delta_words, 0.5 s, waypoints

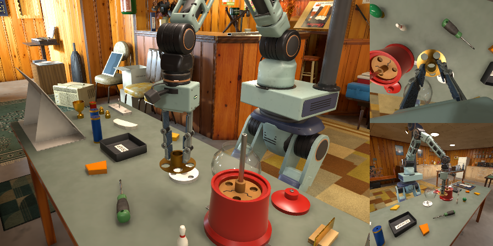R -19 325 637, 0 100 0, -91 0 41, 37. Base. Camera 486, 0 36 93, 100 0 0

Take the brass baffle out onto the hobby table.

R left 14 down 108 away 8 tipaway 0 close 37 B500500500
